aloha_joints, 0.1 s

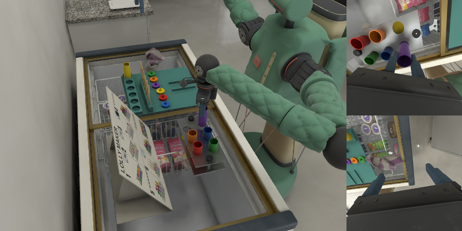R joints -11 117 24 104 119 -94 23, 631 -555 273, 0 0 -100, 0 -100 0, 110. L joints 117 59 -100 129 -71 92 -146, 570 231 136, 0 0 -100, -57 -82 0, 33. Torso joints 474. Base. Camera 967 1026 906, -24 -70 -67, -95 32 0
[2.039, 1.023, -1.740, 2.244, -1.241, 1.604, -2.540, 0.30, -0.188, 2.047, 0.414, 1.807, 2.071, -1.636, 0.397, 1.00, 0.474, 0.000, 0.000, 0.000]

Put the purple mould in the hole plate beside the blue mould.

[2.032, 1.024, -1.743, 2.247, -1.249, 1.599, -2.539, 0.00, -0.189, 2.047, 0.414, 1.806, 2.071, -1.636, 0.397, 1.00, 0.474, 0.000, 0.000, -0.001]
